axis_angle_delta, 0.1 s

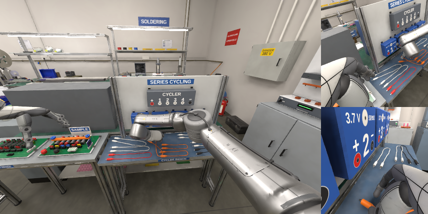R 750 -24 794, 54 0 -84, 0 -100 0, 11, tips 17 31 122, 18 70 124, 7 47 80, -11 43 71. L 513 400 1059, -12 -32 -94, -94 34 1, 104, tips 9 10 133, 25 -112 135, 6 -113 135, -11 -113 131. Base. Camera 147 -5 1340, 90 -7 -44, -8 -100 0

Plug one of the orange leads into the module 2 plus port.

right position: 0.0 -1.0 0.0; rotation: 0.06 -0.18 -0.98 3.5; gripper: 1.1; thumb: 0.0 0.0 0.0; index: 0.0 0.0 0.0; middle: 0.0 0.0 0.0; ring: 0.0 0.1 -0.1
left position: 0.0 0.0 0.0
base: 0.0 0.0 0.0
